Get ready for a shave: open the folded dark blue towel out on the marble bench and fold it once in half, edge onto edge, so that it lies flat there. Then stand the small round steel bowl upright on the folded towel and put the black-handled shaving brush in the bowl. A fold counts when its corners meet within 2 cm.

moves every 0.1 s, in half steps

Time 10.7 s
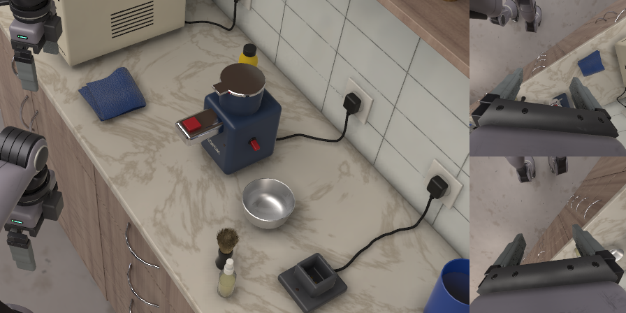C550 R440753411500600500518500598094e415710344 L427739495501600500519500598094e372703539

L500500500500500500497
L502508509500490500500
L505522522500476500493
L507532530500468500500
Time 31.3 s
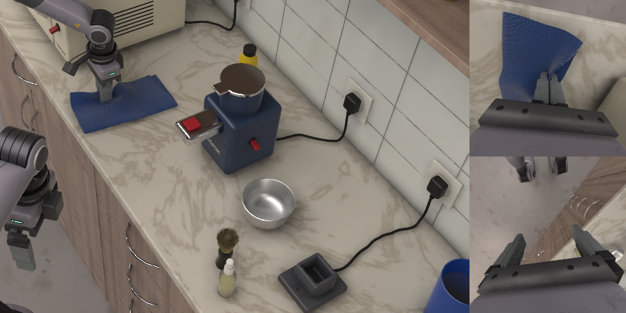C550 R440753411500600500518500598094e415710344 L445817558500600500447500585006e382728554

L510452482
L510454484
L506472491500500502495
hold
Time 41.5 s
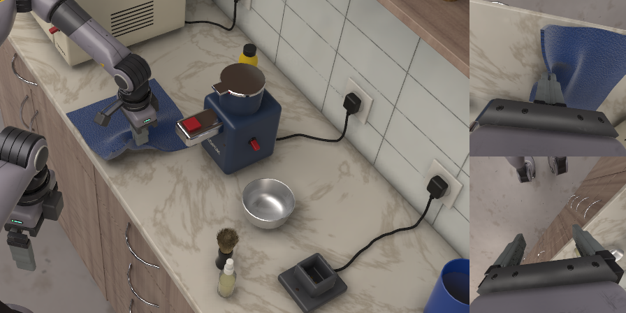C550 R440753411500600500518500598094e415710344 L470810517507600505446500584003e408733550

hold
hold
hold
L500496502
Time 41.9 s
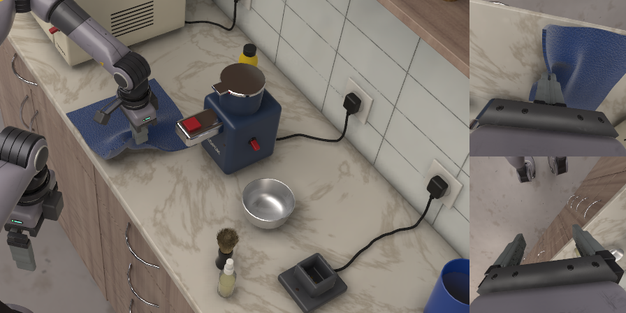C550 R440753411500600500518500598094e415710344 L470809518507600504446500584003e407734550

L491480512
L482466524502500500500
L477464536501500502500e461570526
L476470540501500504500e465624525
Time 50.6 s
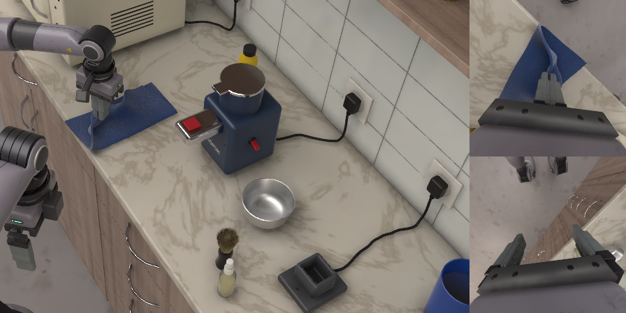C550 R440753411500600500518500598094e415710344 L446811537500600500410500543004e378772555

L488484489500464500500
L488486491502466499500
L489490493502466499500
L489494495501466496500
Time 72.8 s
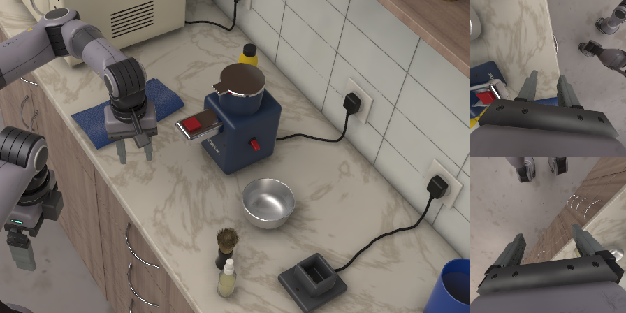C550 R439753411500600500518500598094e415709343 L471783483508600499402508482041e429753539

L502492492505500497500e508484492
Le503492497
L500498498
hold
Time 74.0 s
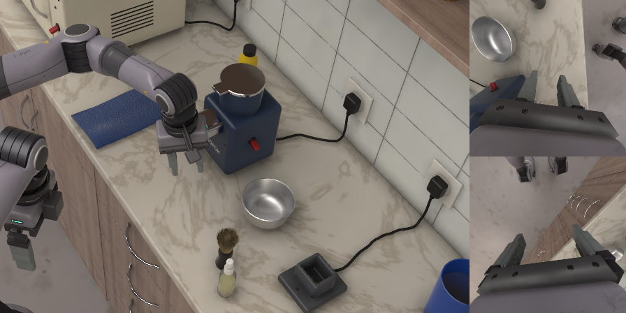C550 R440753411500600500518500598094e414709344 L501787480514599501402514487041e440752527

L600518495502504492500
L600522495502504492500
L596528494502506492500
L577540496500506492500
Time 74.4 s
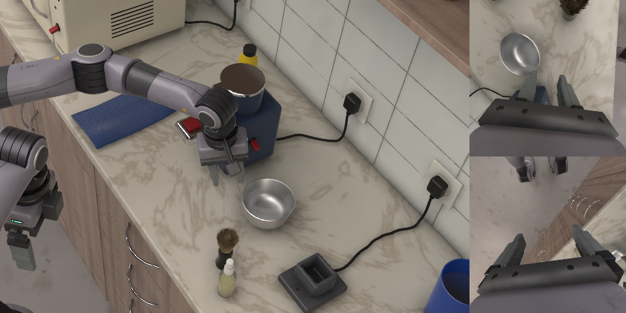C550 R440753411500600500518500598094e414709344 L521793479519598502402519491041e448752513

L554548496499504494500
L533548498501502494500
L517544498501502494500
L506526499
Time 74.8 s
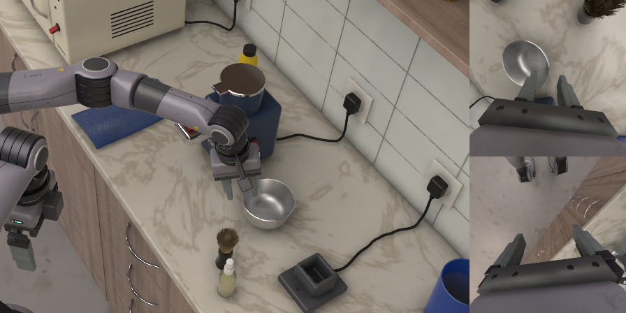C550 R440753411500600500518500598094e414709344 L528803478522597502403522493041e450756507

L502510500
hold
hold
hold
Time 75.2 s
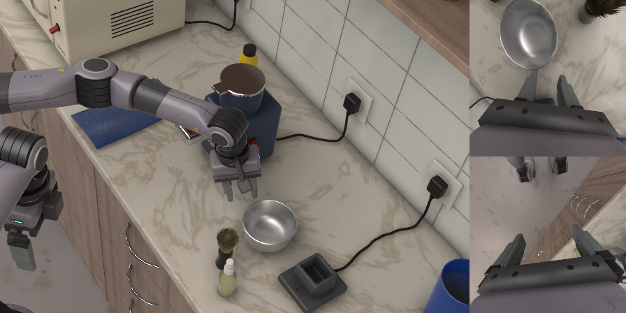C550 R440753411500600500518500598094e414709344 L528803478523597502403523493041e450756507

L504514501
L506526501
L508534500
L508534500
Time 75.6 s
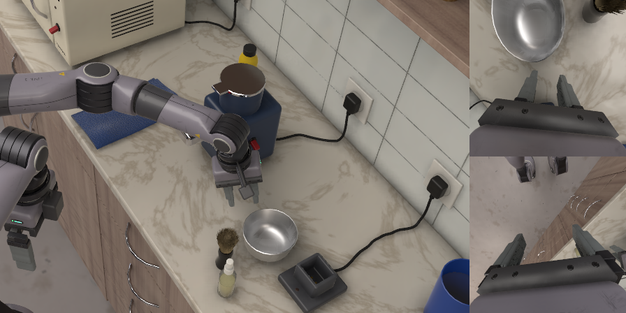C550 R440753411500600500518500598094e414709344 L529809478523597502403523493041e451758506

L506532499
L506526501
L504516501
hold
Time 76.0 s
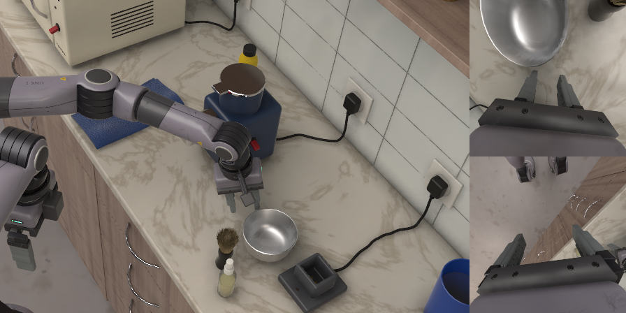C550 R440753411500600500518500598094e414709344 L530814478523597502403523493041e451761504

hold
hold
L496480499500506500500
L492460498500510500500
L490452491500516500500
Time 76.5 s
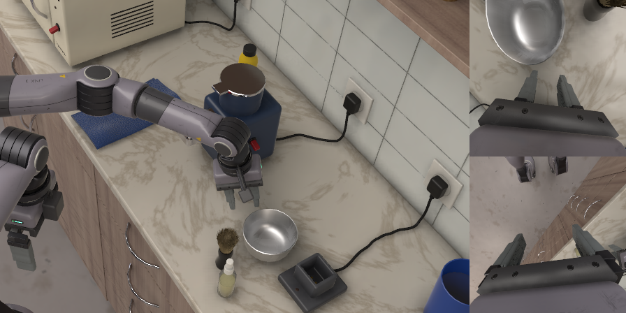C550 R440753411500600500518500598094e414709344 L529809478523597501403523496041e451759505

L492458484500520502500
L497472477500526502500
L501488471500530500500
L502498467500530500500
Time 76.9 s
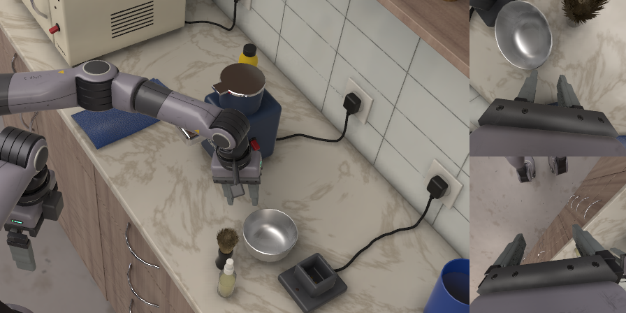C550 R440753411500600500518500598094e414709344 L528803474522597497404523515041e451756505

L504500464500530500500
L505502462500530500500
L504502468500528500500
L503502480498516500500
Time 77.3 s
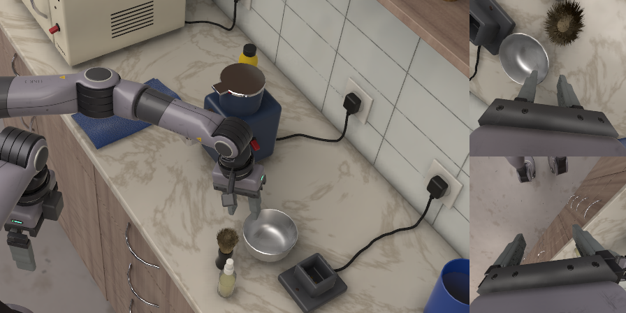C550 R440753411500600500518500598094e414709344 L529803466521597492409522536041e452756500

hold
L500500500500500500500
hold
L500502500
L503512495
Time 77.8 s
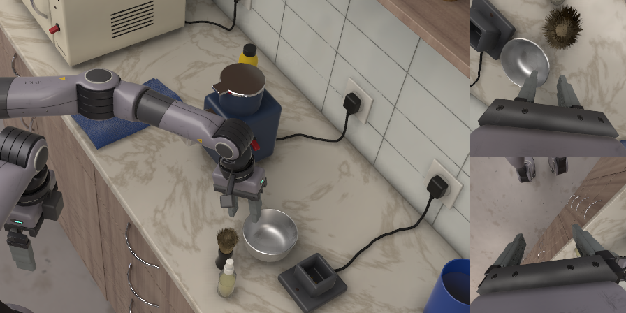C550 R439753411500600500518500598094e414709344 L530804465521597491410523538041e452756499

L507526489
L509532490
L508534494
L507532497
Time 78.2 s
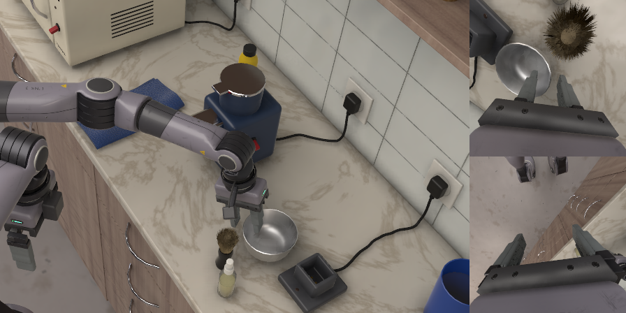C550 R440753411500600500518500598094e414709344 L531811463521597491410523537041e453759495

L507528497
L505516497
L500506500
hold
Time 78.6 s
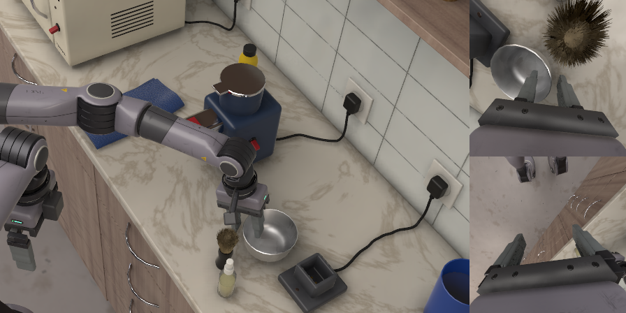C550 R440753411500600500518500598094e414709344 L532813463521597491410523538041e453760493

hold
L500500500500500500460
hold
hold
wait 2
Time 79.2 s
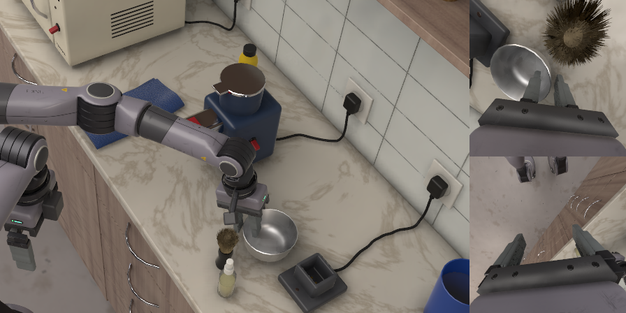C550 R440753411500600500518500598094e414709344 L532813463521597491410523538014e453760494

hold
hold
hold
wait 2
L500496500
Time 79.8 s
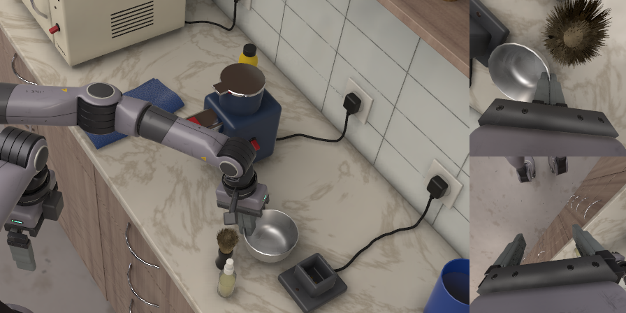C550 R440753411500600500518500598094e414709344 L532813463521597491410523538005e453760494

L500476500
L500454500
L500446500
L500452500
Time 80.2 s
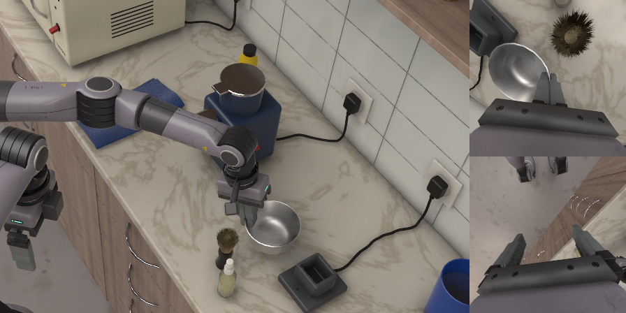C550 R439753411500600500518500598094e414709344 L532806463521597491410523538005e453757494

L500472500
L500490500
hold
hold
L488484516
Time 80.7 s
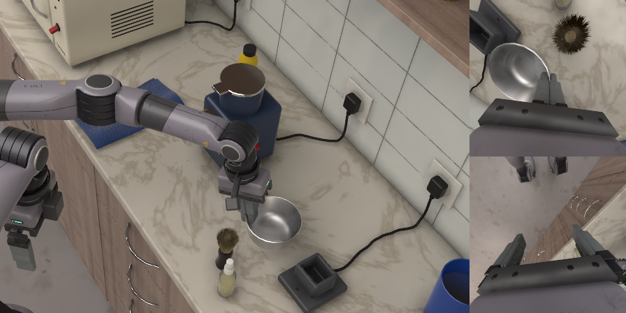C550 R440753411500600500518500598094e414709344 L532802463521597491410523538005e453755494

L474468533500502500500
L462454548
L451448552
L437450547500502502500
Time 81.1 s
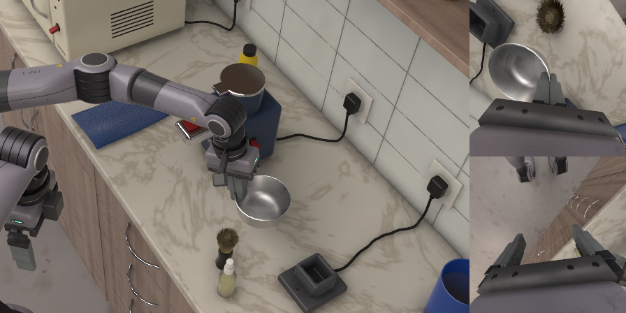C550 R440753411500600500518500598094e414709343 L524793472521597491411523538005e449753509

L425458538
L416472525
L407486509500502502500
L404498498
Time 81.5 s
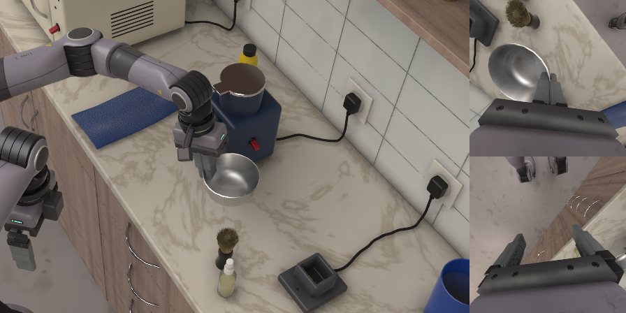C550 R440753411500600500518500598094e414709344 L506787478521597491411523540005e441752526

L403504491
L405508494500502502500
L405508502
L409510519501502502500
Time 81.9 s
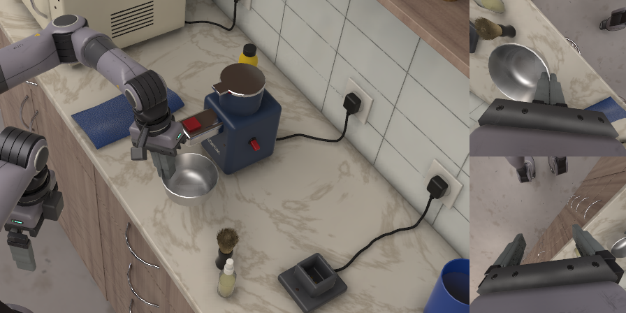C550 R440753411500600500518500598094e414709344 L485788477520598491411522541005e432754537

L415512537
L427514557500502502500
L438514572
L447514578500502502500
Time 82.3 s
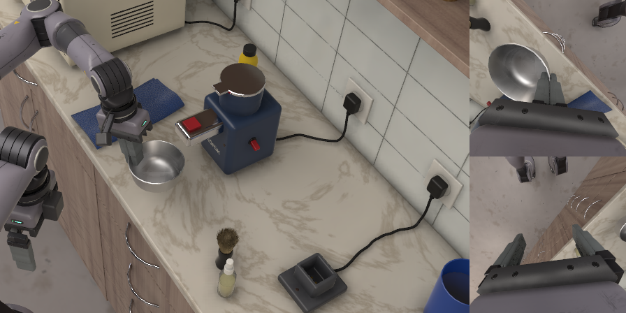C550 R440753411500600500518500598094e414709344 L469791489519598491412521542005e415754549

L450514581
L453514583500502502500
L457512586
L463510588
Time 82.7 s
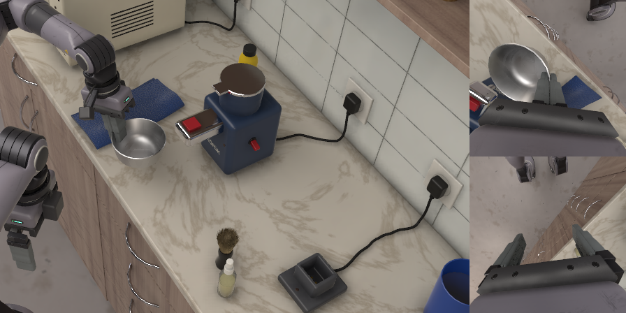C550 R440753411500600500518500598094e414709344 L459794507519598491412521543005e393751557

L469508589500502500500e416490509
L476506593501502502500e431500504
L482506594e445498499
L486504595500502500500
